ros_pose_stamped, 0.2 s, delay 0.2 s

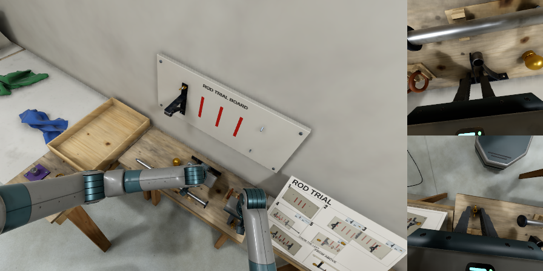R 602 -164 17, -1 0 -100, -7 100 0, 28. L 720 51 22, 57 3 -82, -5 100 0, 25. Base. Camera 231 -115 951, 56 25 -79, 56 -82 14
right_pose: {position: {x: 0.6015, y: -0.1642, z: 0.0170}, orientation: {x: 0.036, y: -0.999, z: 0.001, w: 0.003}}
right_gripper: {position: 0.0280}
left_pose: {position: {x: 0.7203, y: 0.0509, z: 0.0220}, orientation: {x: -0.021, y: 0.954, z: 0.008, w: 0.299}}
left_gripper: {position: 0.0246}
base: {forward: 0.0000, left: 0.0000, turn_left: 0.000}

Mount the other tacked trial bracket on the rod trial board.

right_pose: {position: {x: 0.6015, y: -0.1642, z: 0.0168}, orientation: {x: 0.036, y: -0.999, z: 0.001, w: 0.002}}
right_gripper: {position: 0.0070}
left_pose: {position: {x: 0.7203, y: 0.0508, z: 0.0209}, orientation: {x: -0.022, y: 0.954, z: 0.008, w: 0.300}}
left_gripper: {position: 0.0000}
